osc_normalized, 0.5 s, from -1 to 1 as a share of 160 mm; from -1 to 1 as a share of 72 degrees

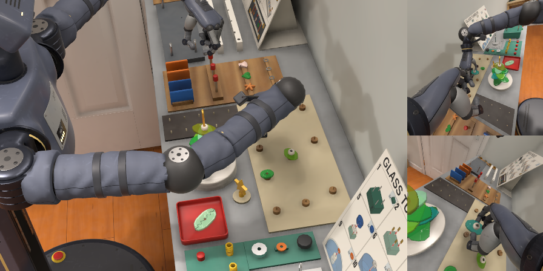R 587 47 906, -17 -1 -99, -9 100 0, 15, tips 18 25 107, 17 66 108, 6 45 63, -10 43 56, -22 42 51. L 460 179 1056, -22 -26 -94, -74 67 0, 15, tips 17 -26 106, 17 -68 108, 6 -44 74, -10 -41 66, -21 -39 59. Camera 459 -1107 2012, -1 72 -69, 99 -7 -8

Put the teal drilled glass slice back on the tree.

[-0.454, -0.169, 0.706, -0.002, 0.001, 0.399, 0.99, 0.000, 0.000, 0.000, 0.000, 0.000, 0.000, 0.000, 0.000, 0.000, 0.000, 0.000, 0.000, 0.000, 0.000, 0.000, 0.000, 0.000, 0.000, 0.000, 0.000, 0.000, 0.68, 0.000, 0.000, 0.000, 0.000, 0.000, 0.000, 0.000, 0.000, 0.000, 0.000, 0.000, 0.000, 0.000, 0.000, 0.000]
